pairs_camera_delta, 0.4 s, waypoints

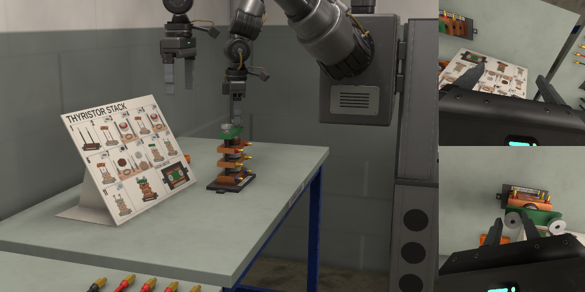R 53 -82 1717, 0 98 22, 3 22 -98, 41. L -95 -144 1368, 1 98 22, -32 21 -92, 110. Base. Camera 487, 0 -98 -22

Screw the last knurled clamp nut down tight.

R: position x=+1 y=+0 z=-2 grip=-14 | L: position x=+0 y=+0 z=-1 rotation rx=+0.1 ry=+0.0 rz=+0.0 | base forward=+0 left=+0 turn_left=+0.0
